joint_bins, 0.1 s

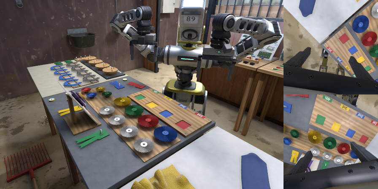R joints 153 45 -119 104 -45 100 -128, 347 -207 294, 0 0 -100, 0 100 0, 110. L joints 132 26 -108 80 -53 98 -129, 449 126 273, 0 0 -100, 0 -100 0, 110. Torso joints 312. Base. Camera 1195 43 537, -85 -26 -45, -29 96 0

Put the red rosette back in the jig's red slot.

129 128 128 129 128 128 129 255 129 129 128 129 128 128 129 255 128 129 128 123
